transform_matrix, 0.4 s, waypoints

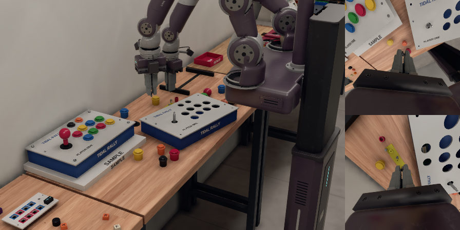R 457 -18 108, 1 1 -100, -94 35 0, 8. L 351 284 230, 0 -1 -100, -68 -74 0, 8. Base. Camera -485 1558 893, 46 -77 -44, -86 -51 -1
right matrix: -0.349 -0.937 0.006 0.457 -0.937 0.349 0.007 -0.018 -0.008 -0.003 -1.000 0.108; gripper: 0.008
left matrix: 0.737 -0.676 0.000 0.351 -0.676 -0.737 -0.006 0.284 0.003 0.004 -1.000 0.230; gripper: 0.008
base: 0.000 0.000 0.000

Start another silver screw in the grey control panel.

right matrix: -0.240 -0.971 0.002 0.447 -0.971 0.240 -0.001 -0.036 0.001 -0.002 -1.000 0.121; gripper: 0.000
left matrix: 0.737 -0.676 0.000 0.351 -0.676 -0.737 -0.005 0.284 0.003 0.004 -1.000 0.230; gripper: 0.000
